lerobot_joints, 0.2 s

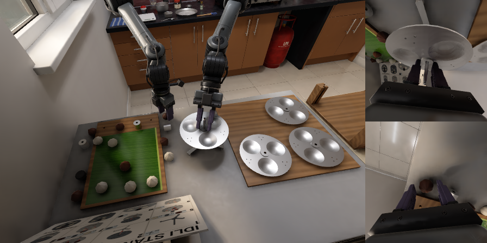R joints -32 1 -21 95 23 -63 58, 178 -137 27, 0 0 -100, 87 50 0, 54. L joints -18 1 -34 91 12 -35 -10, 362 -15 111, 56 -31 -77, 48 88 0, 29. Torso joints 719. Base. Camera 755 -148 587, -67 10 -74, 20 98 -5
{"right_j1.pos": -31.6, "right_j2.pos": 0.6, "right_j3.pos": -21.3, "right_j4.pos": 94.8, "right_j5.pos": 23.2, "right_j6.pos": -62.9, "right_j7.pos": 57.9, "right_grip.pos": 57, "left_j1.pos": -18.2, "left_j2.pos": 0.8, "left_j3.pos": -33.5, "left_j4.pos": 91.5, "left_j5.pos": 11.7, "left_j6.pos": -34.8, "left_j7.pos": -9.8, "left_grip.pos": 31, "t1.pos": 718.9, "forward.pos": 0.0, "left.pos": 0.0, "turn_left.pos": 0.0}

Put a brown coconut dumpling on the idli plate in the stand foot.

{"right_j1.pos": -31.1, "right_j2.pos": 0.0, "right_j3.pos": -20.7, "right_j4.pos": 93.1, "right_j5.pos": 22.5, "right_j6.pos": -61.9, "right_j7.pos": 58.1, "right_grip.pos": 33, "left_j1.pos": -16.1, "left_j2.pos": -0.1, "left_j3.pos": -32.7, "left_j4.pos": 83.6, "left_j5.pos": 9.9, "left_j6.pos": -29.3, "left_j7.pos": -8.2, "left_grip.pos": 17, "t1.pos": 719.0, "forward.pos": 0.1, "left.pos": 0.0, "turn_left.pos": 0.0}
